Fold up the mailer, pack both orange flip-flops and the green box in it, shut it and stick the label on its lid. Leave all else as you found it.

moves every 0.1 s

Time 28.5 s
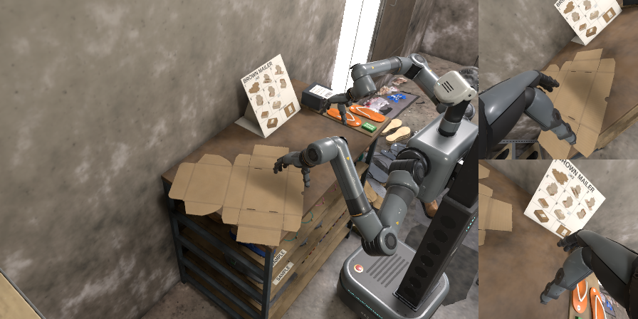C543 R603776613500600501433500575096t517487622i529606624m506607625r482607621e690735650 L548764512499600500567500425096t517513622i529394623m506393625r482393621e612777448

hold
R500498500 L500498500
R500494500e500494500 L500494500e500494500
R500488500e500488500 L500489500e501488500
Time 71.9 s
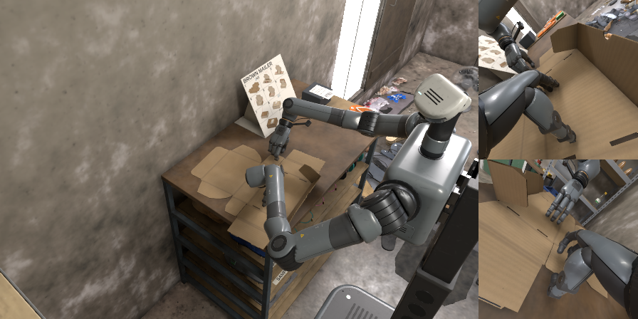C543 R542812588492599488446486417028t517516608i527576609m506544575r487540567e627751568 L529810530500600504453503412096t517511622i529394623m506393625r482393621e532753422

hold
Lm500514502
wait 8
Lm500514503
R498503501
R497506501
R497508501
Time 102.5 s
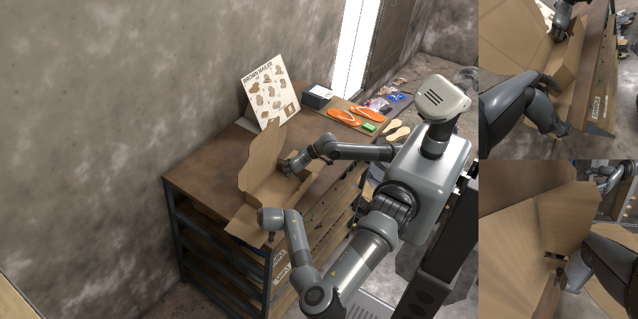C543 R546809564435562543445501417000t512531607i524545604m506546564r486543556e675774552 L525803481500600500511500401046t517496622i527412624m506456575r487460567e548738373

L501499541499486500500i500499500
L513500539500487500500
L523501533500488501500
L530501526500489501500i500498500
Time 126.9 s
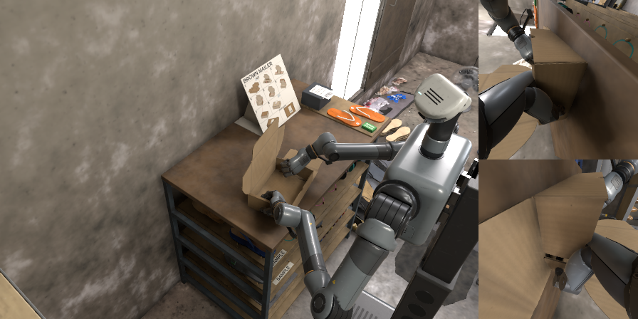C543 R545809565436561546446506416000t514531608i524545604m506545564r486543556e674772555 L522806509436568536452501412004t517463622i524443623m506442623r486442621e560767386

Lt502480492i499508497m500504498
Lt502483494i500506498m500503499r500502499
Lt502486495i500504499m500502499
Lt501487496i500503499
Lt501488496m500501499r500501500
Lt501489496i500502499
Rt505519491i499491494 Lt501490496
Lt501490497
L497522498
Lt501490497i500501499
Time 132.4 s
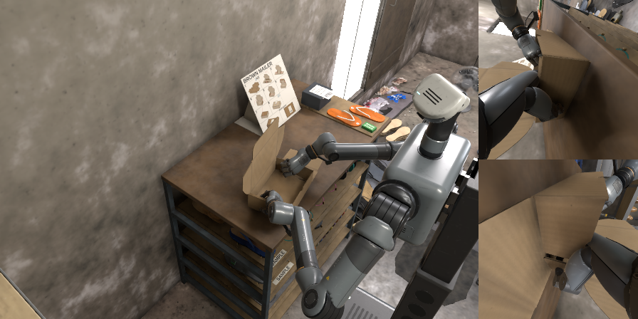C543 R545809565436561545446506416000t514531608i524545603m506545564r486543556e675772555 L521807508443574535450503413004t517458622i525438623m506437623r486437620e554762386

L501506502503499508500
L501508502503500507500
L501511501504500508500
L501514500504500508500t503476488i499508497r500502500
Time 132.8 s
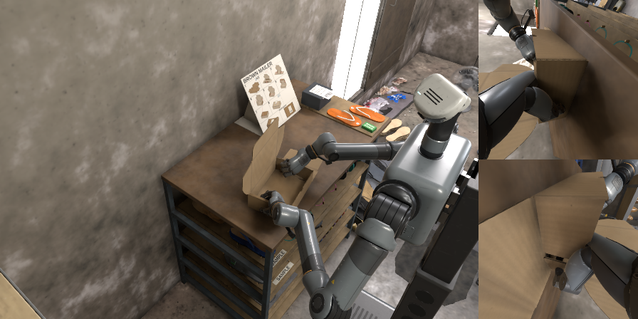C543 R545809565436561546446506416000t514531608i524545604m506545564r486543556e674772555 L522806508437569536451502413004t518460623i525439623m506438623r486438620e560766386

L500517500504501507500m500504498
L500518500504501507500
L500519499r500503499
hold
hold
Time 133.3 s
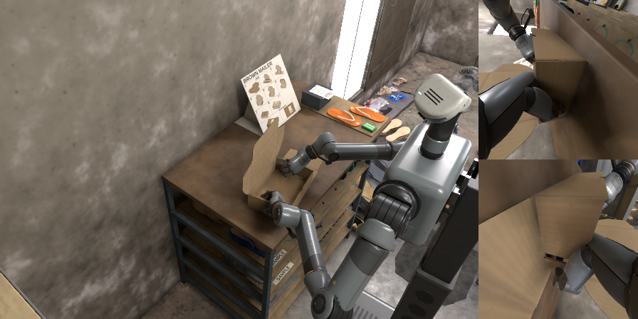C543 R545809565436561546446506416000t514531608i524545604m506545564r486543556e674772555 L522806508437568536452502412004t517460623i525440622m506439623r486439620e561767386

hold
L499521500504502508500
L499523500504502509500
R499506502
R499506502
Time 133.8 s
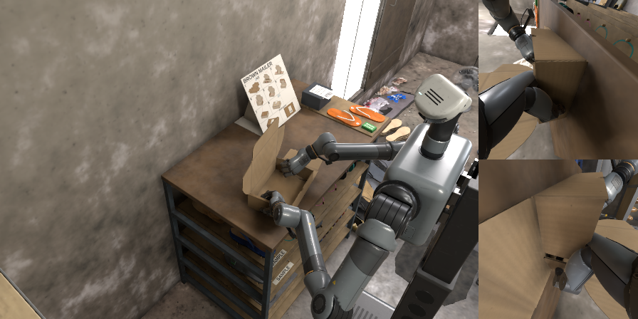C543 R545809565436561546446506416000t514531608i524545604m506545564r486543556e674772555 L522806508436568536452502412004t517461623i525440622m506439623r486439620e560767386

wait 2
L499523499t503479491i500503499m500502500
Lt502482493i500501500m500501500r500501500
Lt502484494i500501500m500500501
Lt501486495i500499500
Lt501487495i500499500m500499500
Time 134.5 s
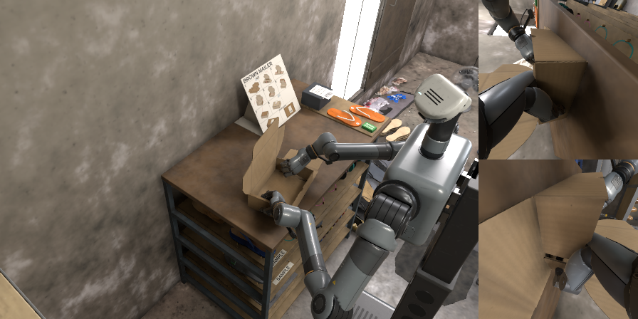C543 R545809565436561546446506416000t514531608i524545604m506545564r486543556e674772555 L522806508436568537452502412007t517462623i525439623m506439624r486439621e561767386

Lt501487495i500499500
Lt502488496
Li500499501r500499500
L497521498t502485495i500501500r500499500
L497517499503502504500t503476490i500506498m500503499r500501500
L497512500501502499500t504472487i499508497m500504498r500503499
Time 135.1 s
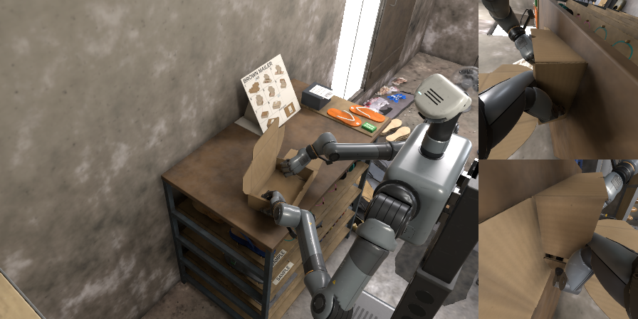C543 R545809565436561546446506416000t514531608i524545604m506545564r486543556e674772555 L522807508437569536452502412007t516462623i525439623m506438623r486439621e560766386

L496506500501502497500t505471487i499508497m500505498
L496501500502502496500r500503499
L496499500502502496500t506474488m500505499
L496498500502501496500t505475488i499509497m500506498
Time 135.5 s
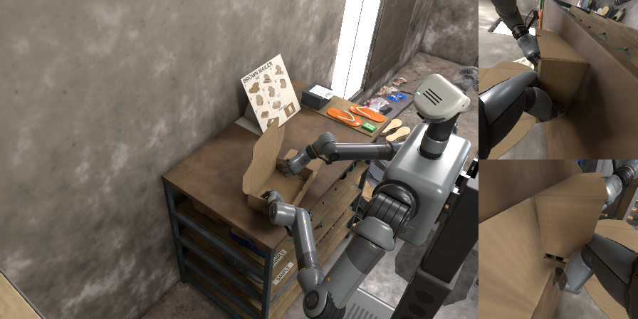C543 R545809565436561546446506416000t514531608i524545604m506545564r486543556e675772555 L522807508443574535451504413004t515459622i525439623m506438623r486438621e555762385

L498498500
L498499499502500499500
hold
hold
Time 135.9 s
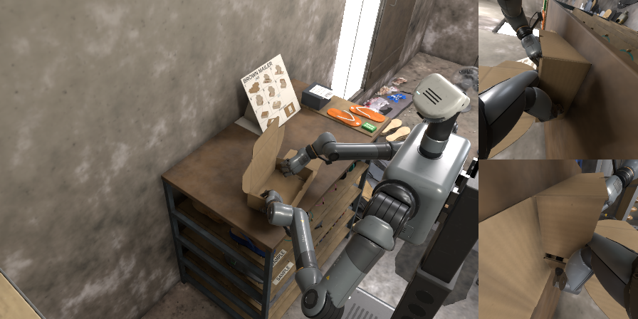C543 R545809565435561545446505416000t514531608i524545604m506545564r486543556e675772555 L521806508446575537451507413004t515459622i525439623m506438623r486437621e554760385

hold
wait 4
L499503500501500503500
L500506499501500506500
L501507499501500507500
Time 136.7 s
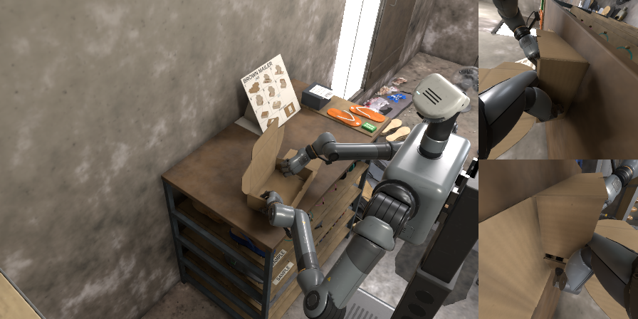C543 R545809565435561545446506416000t514531608i524545604m506545564r486543556e674772555 L521806508443573537450506413004t515459622i525439623m506438623r486437621e556762385

L501507500501499508500
L501510500501499509500
L501513500501500510500
L500515499500501511500t505474488m500505498
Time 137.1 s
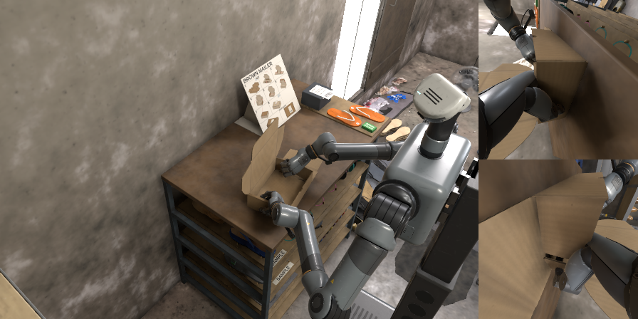C543 R545809565435561546446506416000t514531608i524545604m506545564r486543556e674772555 L521806508437569536452501413004t516460623i525440623m506439623r486438621e559765386

L500517498500501510500i499508497m500505498
L500518499500501510500
L500519498500502510500
L499519498
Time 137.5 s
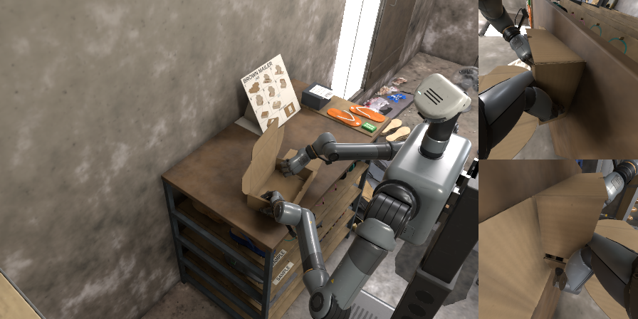C543 R545809565435561546446506416000t514531608i524545604m506545564r486543556e674772555 L522806508434567533451495413004t516460623i525440623m506439623r486440620e559766387

hold
hold
L498514498503501502500
L498509498502501498500
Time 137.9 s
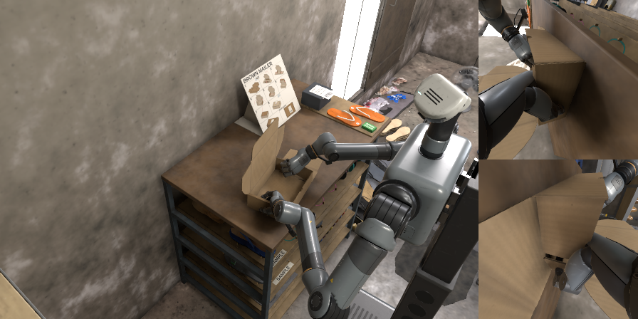C543 R545809565435561546446506416000t514531608i524545604m506545564r486543556e674772555 L522807508435569532451495413004t516460623i525440623m506440623r486440620e558766387

L498505499502501495500t505473487
L498502500501501493500
L498502501497501490500
L498503502494501488500t505475488i499509497
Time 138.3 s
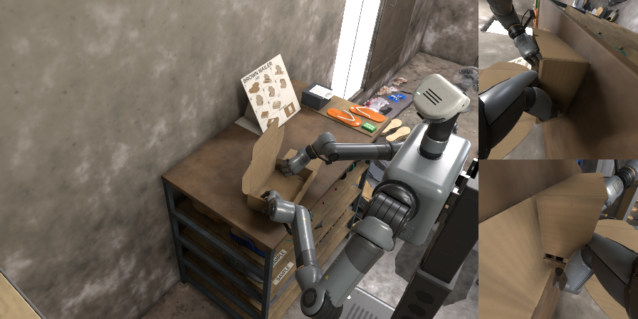C543 R545809565436561546446506416000t514531608i524545604m506545564r486543556e674772555 L521807508444577531451500413004t515459623i525439623m506439623r486439620e552761387

L498504502493500487500
L498506501493500487500
L498507501493500488500
L499508501494500489500
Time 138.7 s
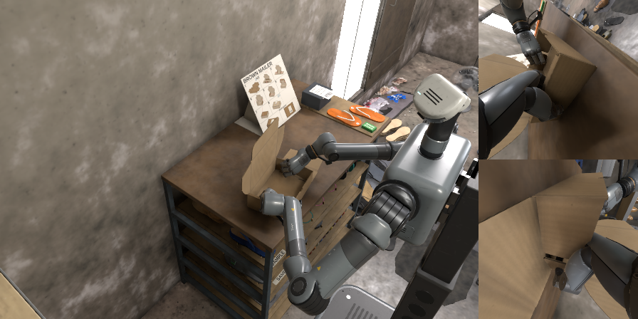C543 R545809565436561546446506416000t514531608i524545604m506545564r486543556e674772555 L521807508459588524450500413004t515459622i525439623m506438623r486438620e544755391

L499508501497500492500
L500508500500499495500
L500508500501499496500
L500507500501500496500
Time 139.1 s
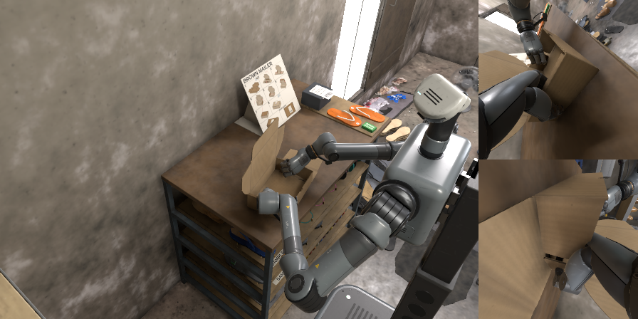C543 R545809565436561546446506416000t514531608i524545604m506545564r486543556e674772555 L521807508465590524451504413003t515458622i525439623m506438623r486438621e542754391

hold
hold
L500507501
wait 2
R495503495t503510496i500495497
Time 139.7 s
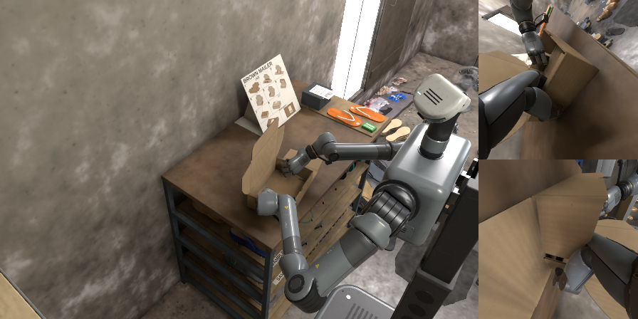C543 R545809565436561546446506416000t514531608i524545604m506545564r486543556e674772555 L521807508466591525450505413003t515458622i525438623m506438623r486438621e542753391

R491501489t500501500i500499500e493509489
R490500488t500499500i500501500
R492501491t499499499i500501500 Lt507477489i499511496m500507498
R496501495t499499499i500502500
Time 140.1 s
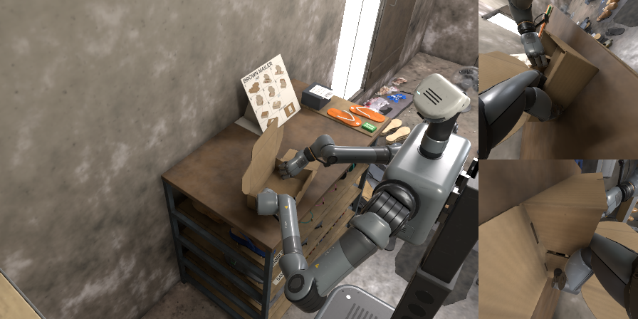C543 R542809561436561546446506416002t515527610i524546604m506546565r486543556e672775551 L521807508466591525450505413003t515458622i525438623m506438623r486438621e542753391

R499500499t499499498i500503500
R501498501t500495499i501514502m500498503r500499504
R504496502t502490498i502519503m500499504r500497506
R510489501t503489499i501518504m500499509r500497507
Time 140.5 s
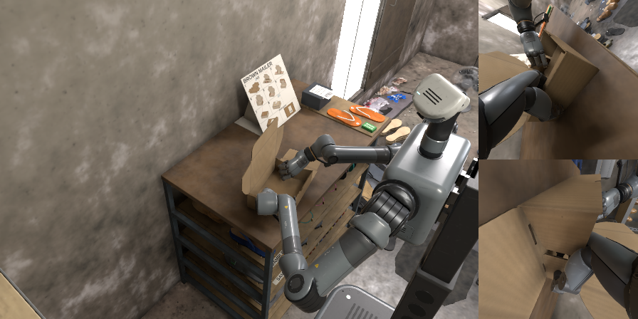C543 R543807561435561546446506416013t514522608i525558606m506544567r487542560e673775552 L521807508466591525450505413003t515458622i525438623m506438623r486438621e542753391

R516479500t503495499m500500507r500499506
R520470499t501501500m500500506r500500504
R521464500498500499500t500505500r500500503
R518464506490498494500t500506500e510480521
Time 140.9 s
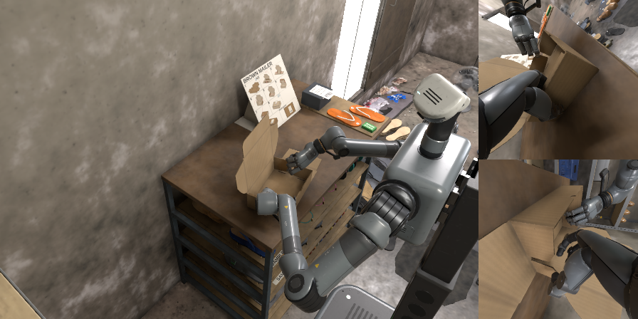C543 R552794560435561545446505416022t517518608i526568609m506544574r487540566e681770554 L521807508466591525450505413003t515458622i525438623m506438623r486438621e542753391

R514469513482497488500t500505500
R508477518477496486500
R504485519475496485500i500501500
R501489518477496486500
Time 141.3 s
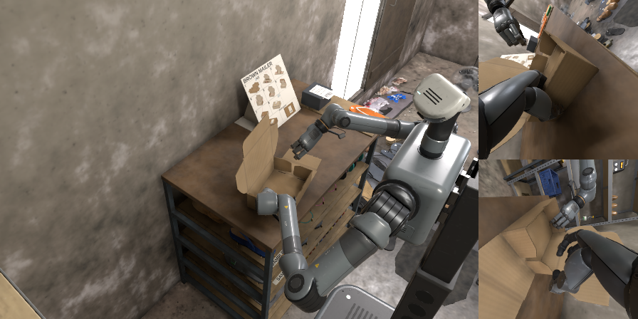C543 R557785565445580523450491414017t517523608i526568609m506544575r487540567e678760567 L521807508466591525450505413003t515458622i525438623m506438623r486438621e542753391

R500492515481496489500
R500496509489498494500
hold
hold
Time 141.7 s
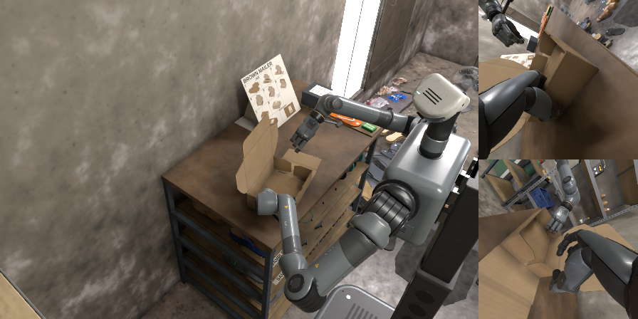C543 R558783569456590502451478416017t517523608i526569609m506544575r487540567e673757570 L521807508466591525450505413003t515458622i525438623m506438623r486438621e542753391

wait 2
Lt506478490r500505498
R499500501
hold
R500500500
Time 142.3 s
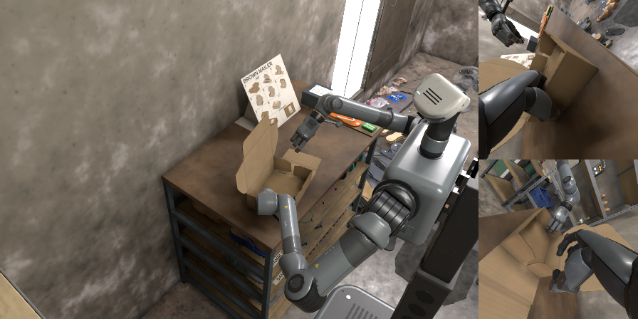C543 R558782569456590502451478416017t517523608i526569609m506544575r487540567e673757570 L521807508466591525450505413003t515458622i525438623m506438623r486438620e542753391

hold
R499501501
hold
L501509500500500500500
L501512500500500502500
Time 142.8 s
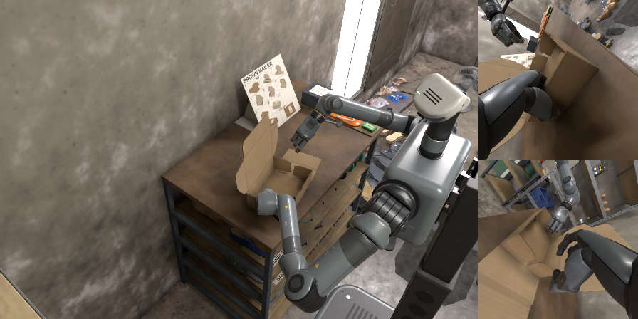C543 R558782569456590502451478416017t517523608i526569609m506544575r487540567e673757570 L521807508465590526450505414003t515458622i525439623m506438623r486438620e542753391

L501516499499500503500
L501519499499499505500t505475488i499509497m500506498r500503499
L501521499500499506500
L502520499500500506500
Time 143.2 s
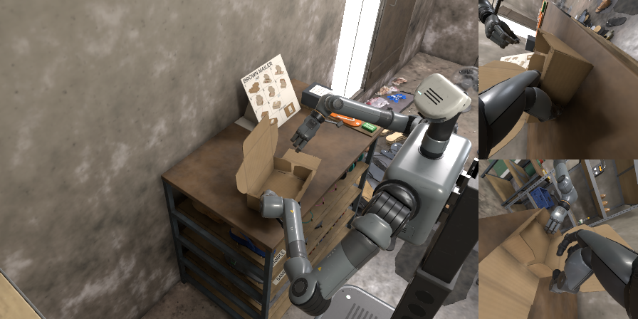C543 R558782569456590502451478416017t517523608i526569609m506544575r487540567e673757570 L521809508457586527450503413003t514458622i525438623m506438623r486438620e546756390

L502518499501500507500
L501518499502499509500
L501518498502500510500
L500518498501501510500
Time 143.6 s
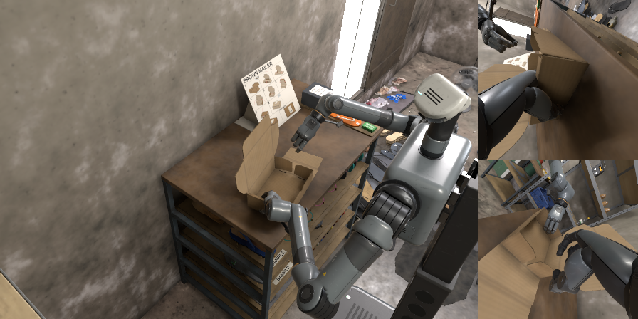C543 R558782569456590502451478416017t517523608i526569609m506544575r487540567e673757570 L521809508447579530451500413004t514459622i525439623m506438624r486438620e551761388

L500518497501501509500
hold
hold
hold
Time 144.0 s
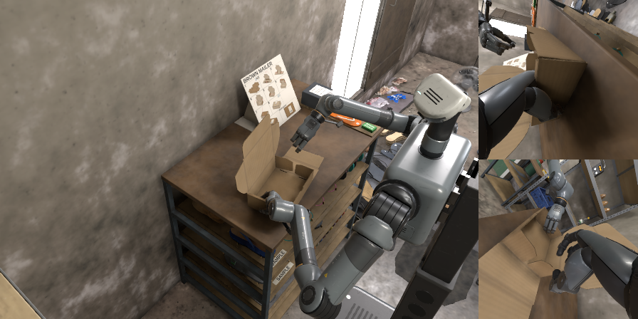C543 R558782569456590502451478416017t517523608i526569609m506544575r487540567e673757570 L521809508444577530451498413004t514459622i525439623m506438624r486439620e552762388

L499519497503501507500
L499519497504501509500
L499520497504501510500
L499520497504501509500
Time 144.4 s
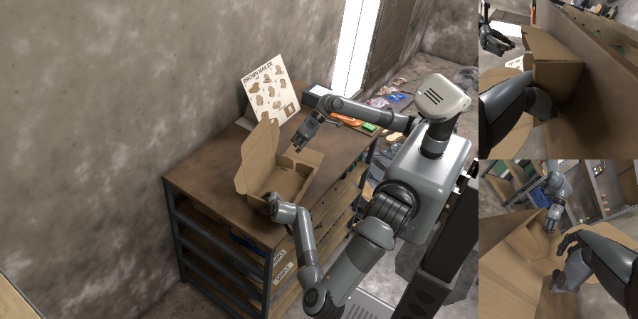C543 R558782569456590502451478416017t517523608i526569609m506544575r487540567e673757570 L522809508440573532451498413004t515460623i525439623m506439623r486440620e555764388

hold
hold
L499520497502501506500
hold
hold
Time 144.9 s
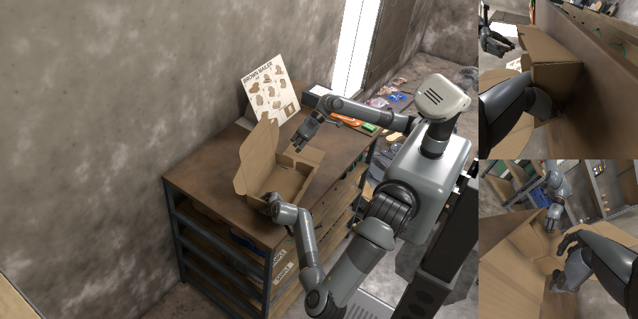C543 R558782569456590502451478416017t517523608i526569609m506544575r487540567e673757570 L522809508439572533451498413004t515460623i525439623m506440623r486441619e556764387

R502500504501500500500 L499518497503501506500t505476489i499507498m500503498
R507499508 L499515498503501507500t504481492i500504499m500502499r500499501
R509499511 L499512498504501508500t503484494i500502500m500501500
R509499512 L499509498504501509500t503487495i500501500m500499500
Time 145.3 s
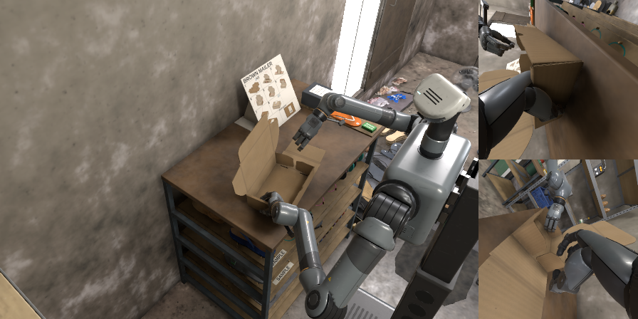C543 R561782571455589503451479415017t517523608i526569609m506544575r487540567e676756570 L522808508438570534451498413005t516461623i525439623m506439623r486440620e557765387

R509498513499499500500 L499507499504501508500t502489496i500500501
R510497514499499501500 L500505499504500507500t502490497
R510498514499500501500 L500503499t501492497i500501500
R509498512 L500503499t500493498m500501500
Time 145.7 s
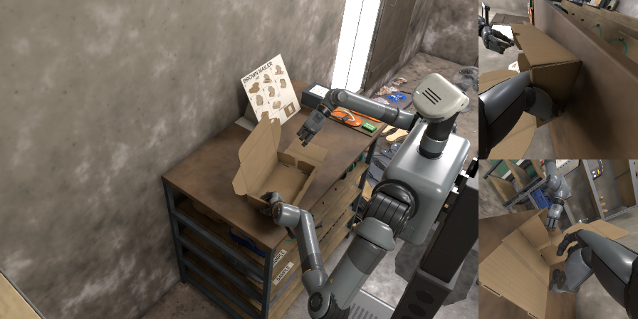C543 R565781577455589502452477415017t517523608i526569609m506544575r487540567e679755570 L521808508435568535450498413006t517459623i525436624m506437624r486440620e559766386

R508498510499500500500 L500503499t500494498
R507499509
R504499505 Lt500495498
R501500502 Li500501500
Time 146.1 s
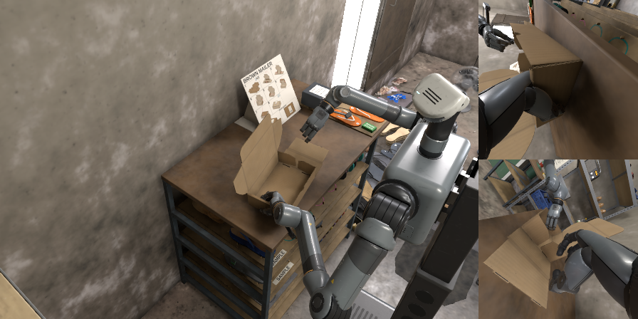C543 R569780581454589501452476416017t517523608i526569609m506544575r487540567e680755570 L522807508434566536451497413006t517460623i525436624m506437624r486440620e560766386

hold
hold
Lm500501500
hold
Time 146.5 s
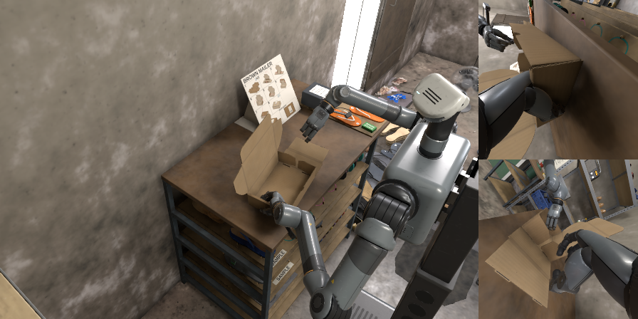C543 R569780581454589501452476416017t517523608i526569609m506544575r487540567e680755570 L522807508434566536451498413007t517460623i525435624m506437624r486440620e560766386

R500500499
Li500502499
hold
hold
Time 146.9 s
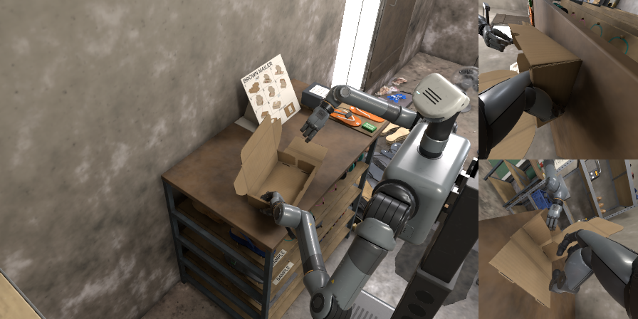C543 R569780581454589501452476416017t517523608i526569609m506544575r487540567e680755570 L521807508434566536451498413007t517460623i525435624m506437624r486440620e560766386

Rt500500501i500501503m500500501 Lt499496499
Rt500495507i500508510m500501511r500499505
Rt500482515i502522516m500511532r500503526
Rt500472514i502530512m500540546r498529550
Rt500472507i502524505m500560537r496556549
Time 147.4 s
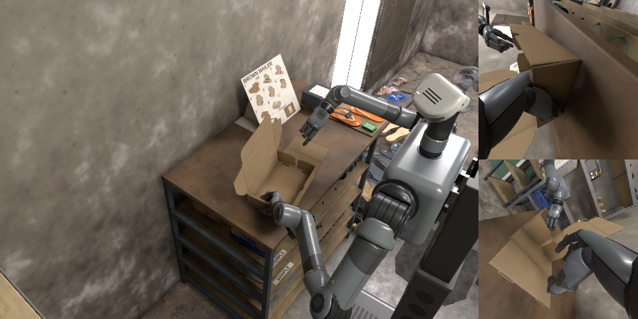C543 R569780581454589501452476416049t517507622i528591625m506554607r487542594e680755570 L522807508434566536451498413007t517460623i525435624m506437624r486440620e560766386

Rt500481500m500552518r495557529
Ri501506498r497538506
Rt500495499m500510499r498519498
Rr499510498
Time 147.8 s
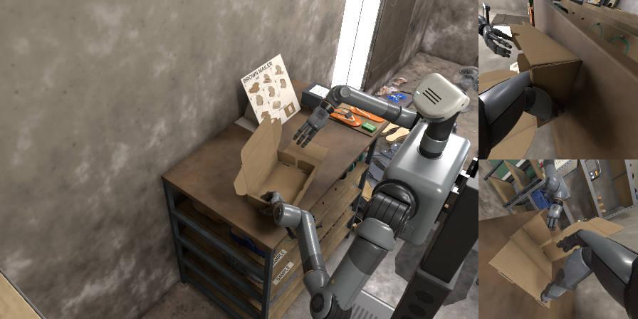C543 R569780581454589501452476416096t516488622i529603625m506606625r483601622e680755570 L522807508434566536451498413007t517460623i525435624m506437624r486440620e560766386

hold
hold
R505503505496500499500t500503501i500498500m500496500r500497500 L499505500t500493497i500504499m500502499
R511506511492499498500t500509502i499493500m500491500r501491500 Lt501484494i499509498m500504498r500501500
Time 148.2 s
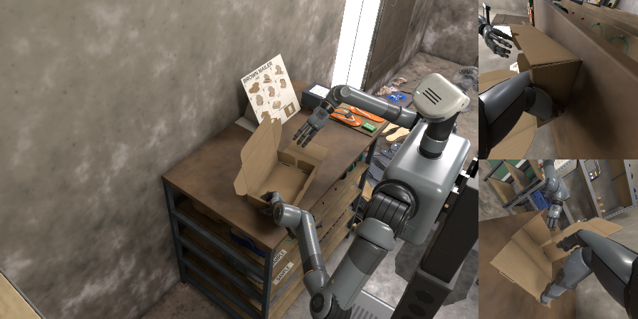C543 R570780582455589499452474416096t517488622i529601625m506606625r482606621e680755570 L521807508434566536451498413007t517460623i525435624m506437624r486440620e560766386

R514508515490499498500t500511502i499490500m500488500r501489500 L498505501501501502500t502476489i499514496m500507497r500503499
R515508516489499497500t500511501m500488500r501489500 L497505502502502502500
R516508516488498497500t500511500i499493499m500488500r501489500 L495505502503503502500t502476489i499514495m500507497
R516508517487498497500t500510499i499491499m500488500r501489500 L493505502503504502500m500507497
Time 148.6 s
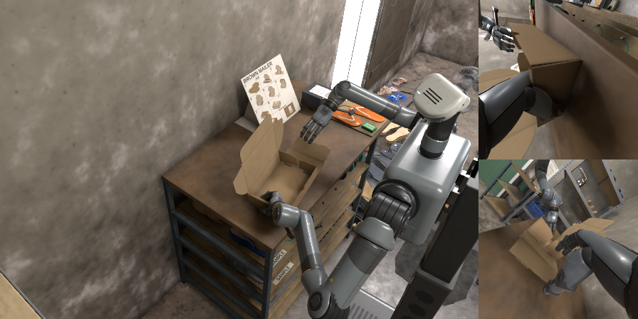C543 R577784588458589483452462421073t517501624i528590625m506591625r483592621e679755570 L521807509436567538448499414004t517458622i525436624m506438624r486441620e558765386

R516508518487499496500t500510500i499490500m500488500r501489500 L492505502503504503500
R516508517488499496500t500510500i500495500m500495500r500495500 L493504503503503503500
R516508516488498497500t500504500i500495500m500495500r500495500 L494505502502503502500
R515507515489498497500t500503500r500496500 L494506502503503502500
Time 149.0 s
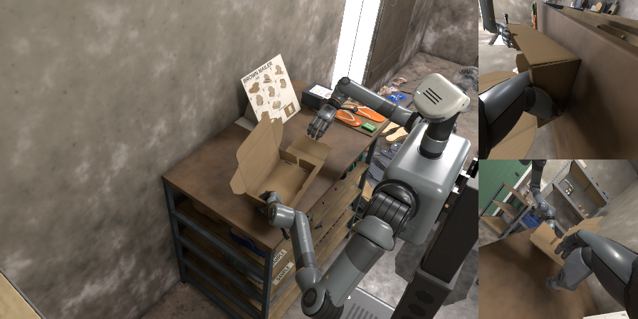C543 R585787594463586465452450428053t517512624i527581625m506581625r484582621e675755572 L520808510439567542444501417004t517458622i525436624m506438624r486441620e553761386

R513508513490499497500t500498500i500500499m500499500 L494507501
R511507511492499497500t500507500i500496500m500498500 L496508500
R506504507495499498500t500501500i500499500m500499500 L496508500502500503500
Rt500505499i500497500m500498499 L497508500
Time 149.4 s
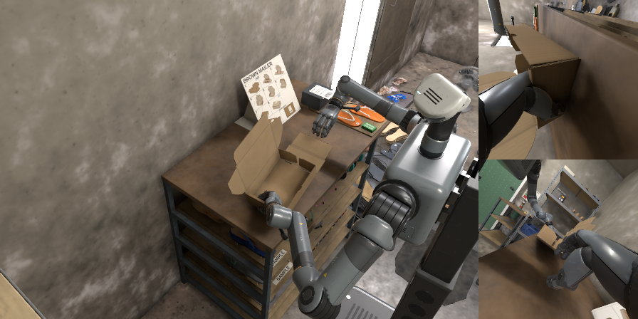C543 R591789598466582454451443434048t517514624i526578624m506579625r485579621e671754573 L519808510440567544443502418004t517458622i525436624m506438623r486441620e551759386

Rt500499500i500501500m500499500
Rm500501500
Rt500499500m500501500
hold
